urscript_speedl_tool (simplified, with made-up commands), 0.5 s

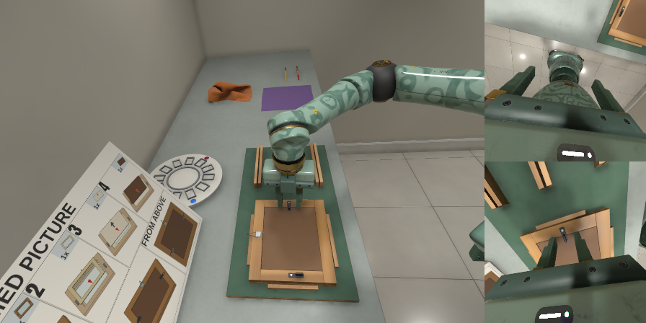R 55 524 469, 0 100 1, 98 0 -18, 33. L 210 276 100, 0 100 0, 9 0 100, 110. Base. Camera 572, -8 63 77, 99 12 0

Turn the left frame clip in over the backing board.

right: speedl(in_tool([-0.097, 0.018, -0.059, 0.01, 0.00, -0.92]), a=5)
right: rq_move(161)
left: speedl(in_tool([0.000, 0.000, 0.000, 0.00, 0.00, 0.00]), a=5)
left: rq_move(0)
set_base([0.000, 0.000, 0.000])
